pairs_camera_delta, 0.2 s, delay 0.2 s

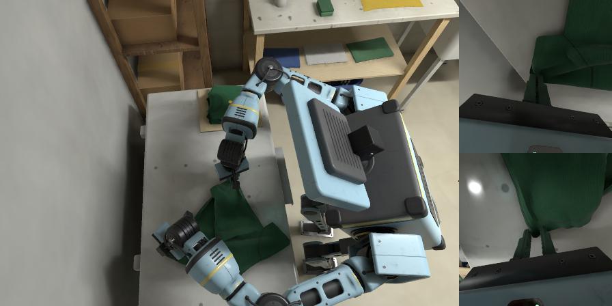R 12 94 1171, 4 47 88, -92 35 -15, 20. L -221 314 1031, -45 46 77, 69 72 -3, 2. Base. Camera 1940, -3 -48 -88

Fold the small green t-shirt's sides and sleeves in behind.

R: position x=-3 y=+1 z=+1 rotation rx=+0.1 ry=-0.1 rz=+0.0 grip=-6 | L: position x=+0 y=+0 z=+0 grip=-1 | base forward=+0 left=+0 turn_left=+0.0
